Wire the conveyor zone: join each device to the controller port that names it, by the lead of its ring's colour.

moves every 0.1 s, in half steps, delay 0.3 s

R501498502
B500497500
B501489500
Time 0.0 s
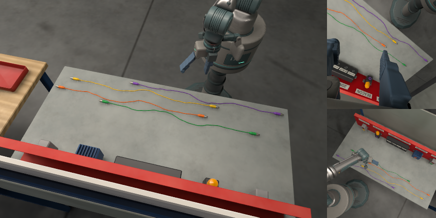C560 R548685404501600500599499510090e590576477

B501478500
R498498501 B502467500
B503458500
B503450500
B503443500
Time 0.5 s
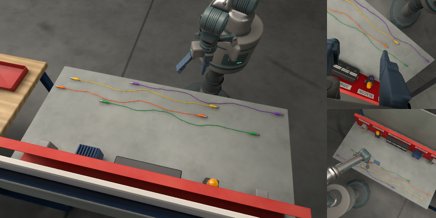C560 R542685403500600500599500510090e586576476

B504438500
B504434500
B504433500
B504434500
B504436500
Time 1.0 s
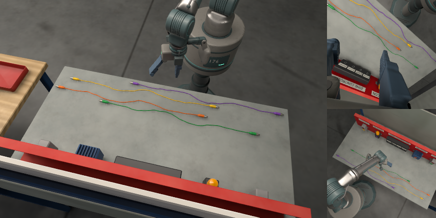C560 R512685398501600500599499510090e558576471

B503440500
B503447500
B503455500
B502463500
B501473500
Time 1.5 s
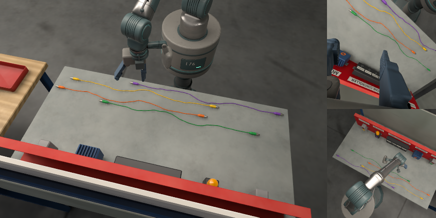C560 R478685393501600500599499510090e524576466

B501484499
hold
hold
hold
hold
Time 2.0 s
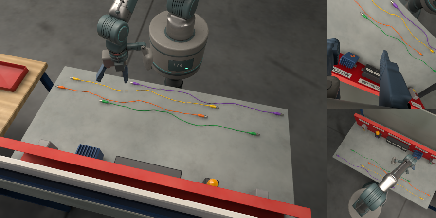C560 R463685391501600500599499510090e506575464

hold
hold
hold
hold
R501490502e499496498
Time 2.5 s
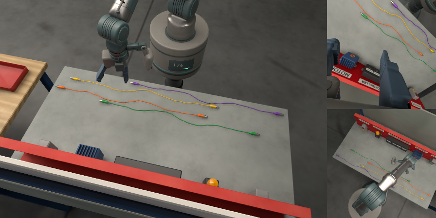C560 R463685391501600500599499510090e506576463

R501476502e499480498
R501460502e499466498
R503450503e501458498
R503448503e500458500
R501450502e499460498
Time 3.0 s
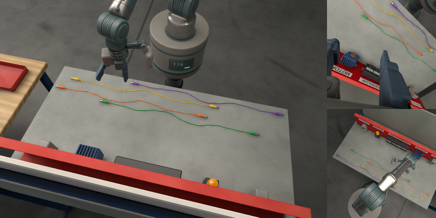C560 R463682391501600500599499510090e506574463

R501462502e497462495
R501478502e496472491
hold
hold
R503498503
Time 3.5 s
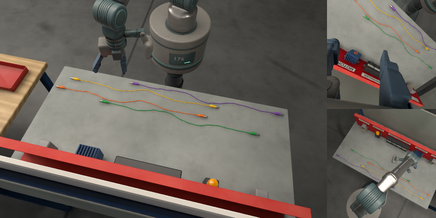C560 R463670391501600500599499510090e506562464

hold
R503496503500500500460
R499502504496504501460
R495512505489508503460
R492524506481512507460
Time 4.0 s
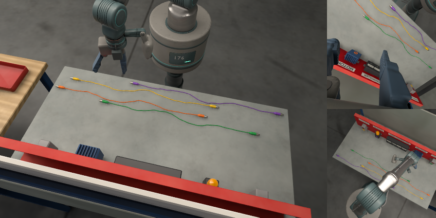C560 R463670391501600500599499510090e506561463

R488530507477516508473
R485534508473522509500
R483538508473524509500
R483540510473526509500
R483542510474528509500
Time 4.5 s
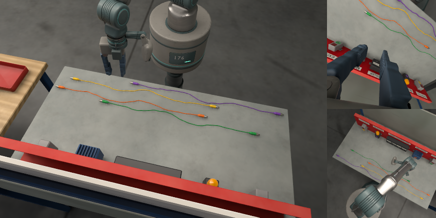C560 R461676391496599486600504499034e506559467

R483542510477530508500
R483542510477530508500
R482544512479530508500
R482546513479532507500
R480546513481532507500
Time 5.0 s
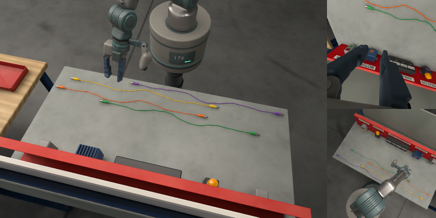C560 R455689393480592465594509468034e505559468

R479548515483534508500
R479548517485534508500
R479548517485534508500
R479550517487534509500
R478550519489536509500
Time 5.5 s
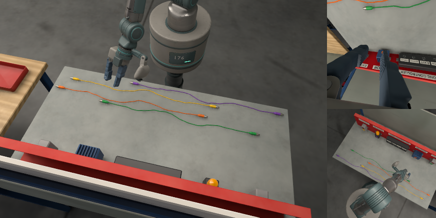C560 R449702396464584460581507442034e500563461

R479550517488536511500
R480550517488534511500
R480550517488534511500
R479548517488536511500
R479548517490536514500
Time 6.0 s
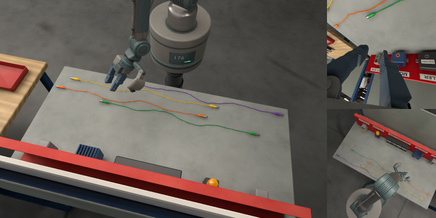C560 R442717401443575467555505416034e492577443

R480546517490534514500
R482544518488534511500
R482542518487534511500
R482542518488534507500
R483540516487534502500
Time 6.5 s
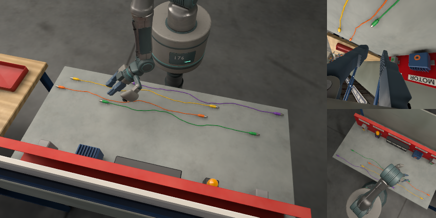C560 R436731405427565482524500403034e489594427

R484536514485534502500
R484532514483534501500
R486530513485530500500
R487526511487526501500
R485524510491518502500
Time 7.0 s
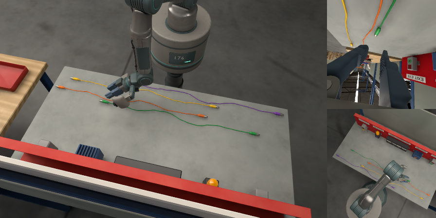C560 R431742409421561498492487401034e486608418

R485524510496510501500
R491518508
R497504503
hold
hold
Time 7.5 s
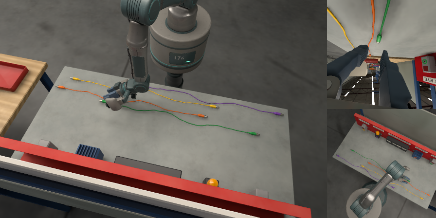C560 R427749411421561506477480405034e483614417

hold
R501498502
hold
R503496505
hold
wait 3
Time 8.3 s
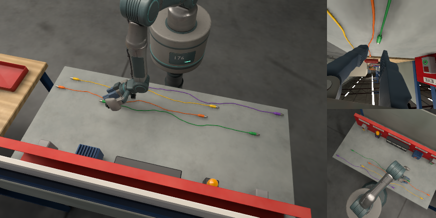C560 R427749411421561506478481404034e483615417

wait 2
R493504502506500500487
R484514504513500498500
R476528504518498495500
R472534504520498495500
R480536505515500498500
R493532502507500498500
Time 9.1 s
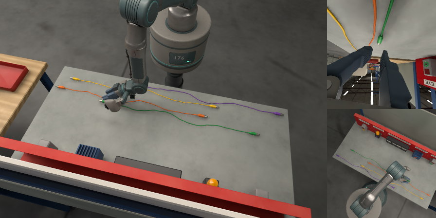C560 R425751411422562509478486404021e482617416

R499524502
R501516502
R501508502
hold
hold
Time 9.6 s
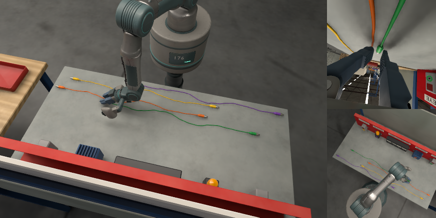C560 R421760412423563515478497402021e478626415

hold
hold
hold
hold
R502500501500500500479
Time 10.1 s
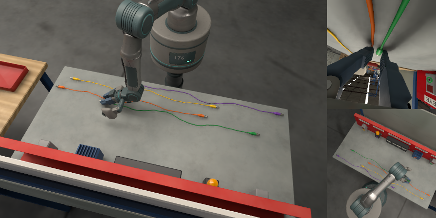C560 R421761412423562515478497402021e478627415

hold
hold
R501500502
hold
hold
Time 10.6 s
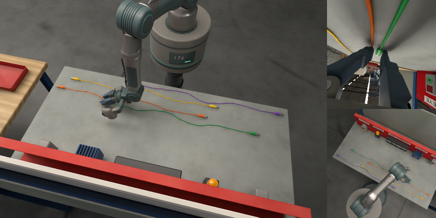C560 R421761412424562516478498402019e478627415

hold
hold
R497476495498492501500
R491454487498484501500
R483440480498478501500
R476438474498472501500
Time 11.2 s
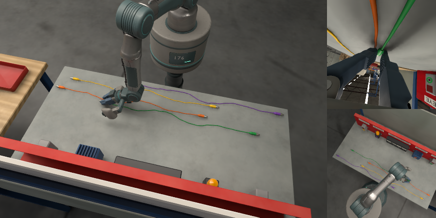C560 R421761412423562516478497402012e478627415

R471448471496466501500
R468460468496464501500
R468472468496464501500
R468478466496464501500
R470484466496462501500
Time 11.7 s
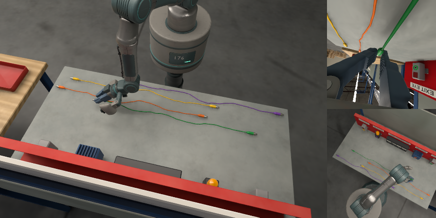C560 R415748405422562496501495400012e475614422

R468486466496462499500
R468488466496462499500
R468488466496462499500
R470488468494462498500
R470488468494464498500
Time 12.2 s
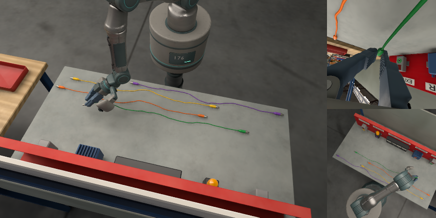C560 R406743395428561468534492406012e466610431

R470488468496464499500
R471488469496464499500
R473488471497464497500
R475488472497466497500
R474488474499468498500
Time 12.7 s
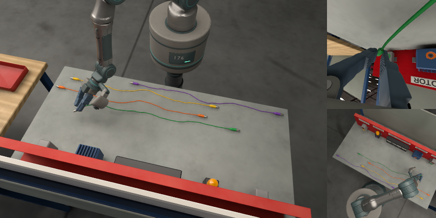C560 R397741386444561444564488424012e456611441

R476490474498470499500
R478490475498472499500
R479490477499472498500
R478488475499470498500
R477490471499470498500
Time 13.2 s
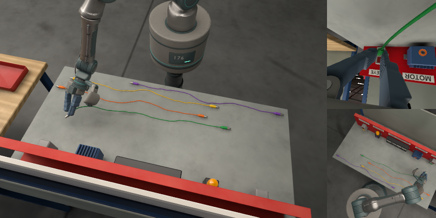C560 R390739378465560428584485447012e448615448

R476492460499470498500
R474494451499472498500
R476496445498478499500
R481496444498484499500
R486496454
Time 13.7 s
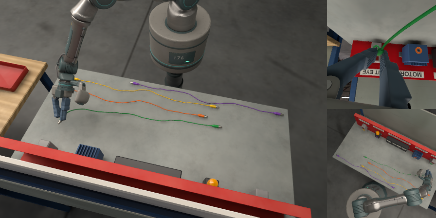C560 R383737369488560421594482472012e443625451

R492496469500498500500
R498496485
hold
hold
hold
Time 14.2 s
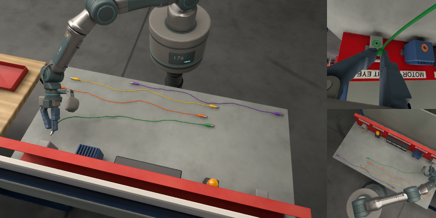C560 R377737355499559420597480484012e441639447

hold
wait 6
R501518498
R500540494502498501500
R498548491
R498540491502500501500
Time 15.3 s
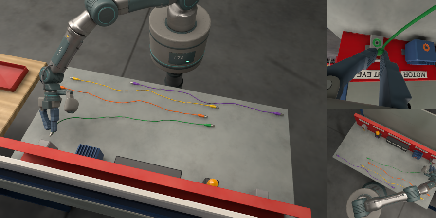C560 R377737355499559420597481484012e442639447

R500526494
R500512494
R500502492
R501498490
R501496490
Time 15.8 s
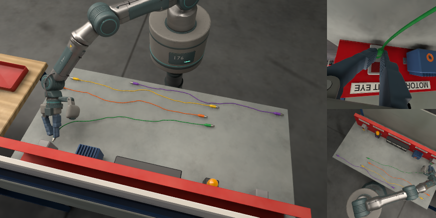C560 R376749352500561421597481485012e441652445

R502496492
R500494492
R500494492
hold
hold
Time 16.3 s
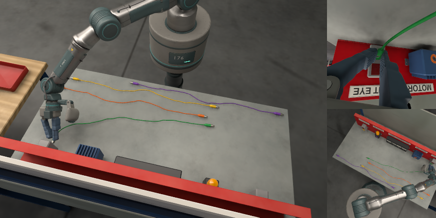C560 R375750349500561421597481485012e442657444

hold
R502494494
R501494490
R499494487
R499494487
R498492485
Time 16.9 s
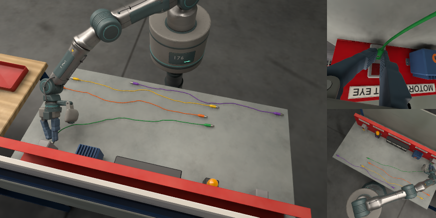C560 R375749348500561421597481485012e442658444

R499492483498502501500
R499492483
hold
hold
R501492488
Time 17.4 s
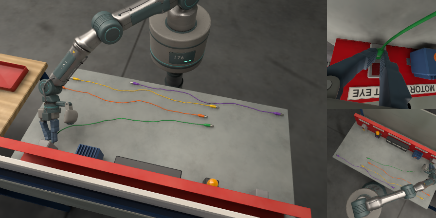C560 R375749346500562422597480484012e443661443

R499492487
hold
hold
R503494497
R505494505
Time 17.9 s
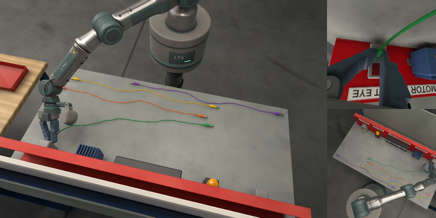C560 R375749346500562422597480484012e443662443

R504494507
hold
hold
R507494506500500500522
R507494504
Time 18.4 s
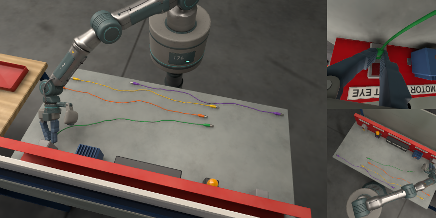C560 R375749346499561421597481484012e443659443

hold
hold
hold
hold
hold
hold
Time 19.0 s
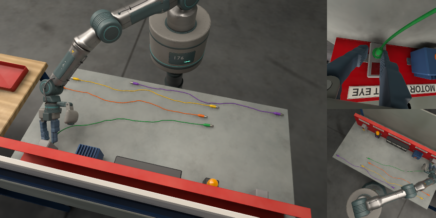C560 R375749346499561421597481484034e443658443

hold
hold
R505496504
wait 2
R503494503
hold
R505492505
R507474510
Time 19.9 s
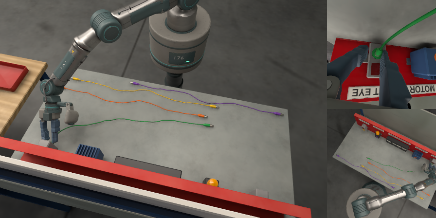C560 R375749346499561421597481484034e443658443

R515454519
R533444537498494499500
R557450554500486500500
R576462561500480500500
R591474559501474498500
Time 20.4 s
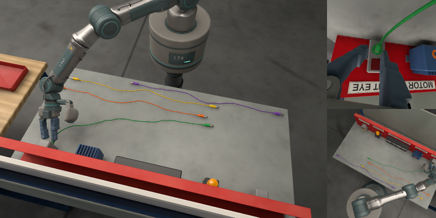C560 R377743349499561421597481484034e442645444

R605484549502472499500
R612490538502470499500
R618498525501468498500
R618502517501468498500
R619504513500470500500
